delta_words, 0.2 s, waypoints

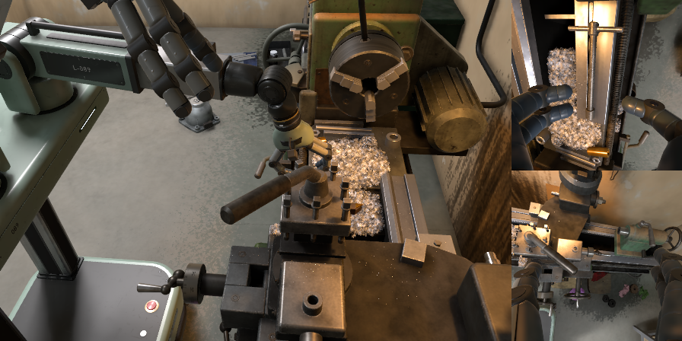R -58 205 365, 56 79 -27, -2 -31 -95, 126, tips 0 -75 146, 12 74 147, -12 74 147. L 95 689 748, 29 96 -3, -95 30 10, 52, tips 0 36 132, 12 -33 132, -12 -33 132. Camera 1024, -2 67 74, 100 3 0

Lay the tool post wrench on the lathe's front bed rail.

R right 0t500500500i500500500m500500500 L left 24 up 30 away 2 tipaway 0 close 1t500499500i500499500m500500500
